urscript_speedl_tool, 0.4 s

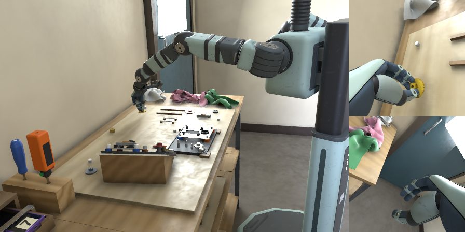R 492 326 1657, 0 100 0, -74 0 68, 27, tips 12 19 104, 20 60 106, 5 59 106, -8 34 55. L -188 471 1395, 4 100 -5, 52 -6 -85, 8, tips 13 -29 104, 19 -52 105, 6 -47 105, -8 -35 50. Base. Camera 527, -2 35 94, 100 6 0

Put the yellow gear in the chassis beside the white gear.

speedl(in_tool([0.000, 0.000, 0.000, 0.00, 0.00, 0.00]), a=5) # right
rq_move(169) # right
set_thumb([0.000, 0.000, 0.000]) # right
set_index([0.000, 0.000, 0.000]) # right
set_middle([0.000, 0.000, 0.000]) # right
set_ring([0.000, 0.000, 0.000]) # right
speedl(in_tool([0.000, 0.034, -0.004, 0.00, 0.00, 0.02]), a=5) # left
rq_move(255) # left
set_thumb([0.000, 0.000, 0.000]) # left
set_index([0.000, 0.000, 0.000]) # left
set_middle([0.000, 0.000, 0.000]) # left
set_ring([0.000, 0.001, 0.002]) # left
set_base([0.000, 0.000, 0.000])
